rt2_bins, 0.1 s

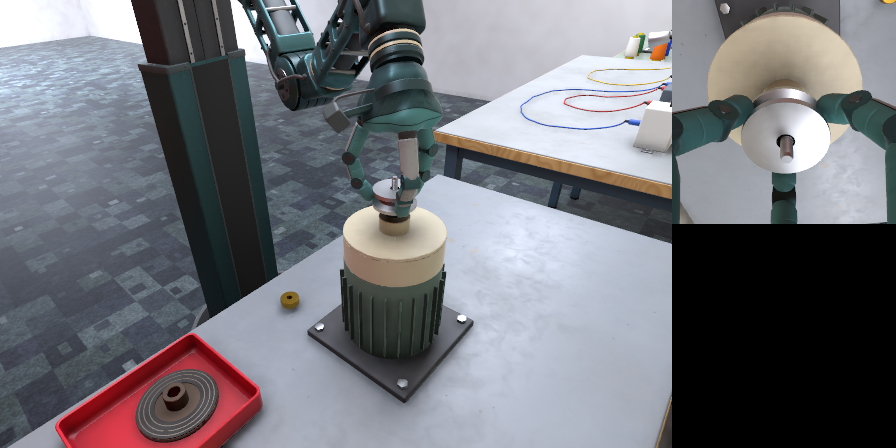R 551 -240 970, 0 0 -100, -69 73 0, 49, tips 0 -32 153, 29 17 152, -29 17 152. Base. Camera 774 -670 1224, -51 68 -53, 82 57 -5

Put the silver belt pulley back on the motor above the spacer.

0 128 128 128 128 128 128 165 128 127 128 130 129 128 127 129 128 128 128 128
